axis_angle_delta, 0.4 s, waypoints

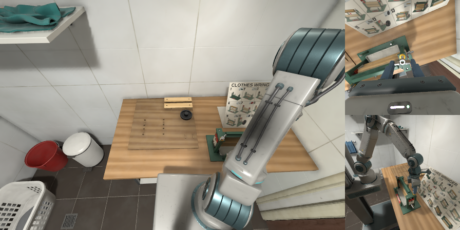R 404 -340 996, 0 0 -100, -23 -97 0, 45. Base. Camera -1 152 1567, 62 1 -78, 2 -100 0

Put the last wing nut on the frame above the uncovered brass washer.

position: 0.2 0.0 -1.6; rotation: 0.20 0.25 0.95 0.2; gripper: 3.5
base: 0.0 0.0 0.0
